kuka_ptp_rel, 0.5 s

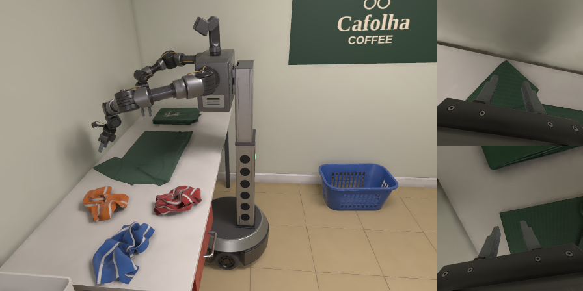R joints 90 23 -113 69 -68 8 47, 614 -263 933, 0 0 -100, -100 0 0, 41. L joints 85 29 -110 78 -47 -22 -44, 699 254 932, 50 0 -87, 0 -100 0, 48. Torso joints 827. Base. Camera -211 1698 1723, 14 -88 -46, -99 -13 -4

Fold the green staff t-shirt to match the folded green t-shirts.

R: PTP_REL {A1 -6.61, A2 -4.69, A3 -1.62, A4 -9.78, A5 4.68, A6 -0.11, A7 -3.92}
L: PTP_REL {A1 -6.66, A2 -5.72, A3 -1.47, A4 -16.49, A5 7.62, A6 5.42, A7 -7.24}
